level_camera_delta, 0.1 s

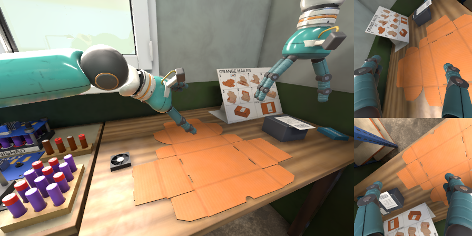R 295 87 347, 0 100 0, -99 0 16, 126, tips 0 -75 146, 12 74 147, -12 74 147. L 28 132 384, 64 50 59, 18 65 -74, 126, tips 0 75 145, 12 -74 147, -12 -74 147. Base. Head 9 24. Camera 318, 0 40 92, 100 0 0

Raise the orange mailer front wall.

R500499500500500500500 L486535491459469491500 B500500500
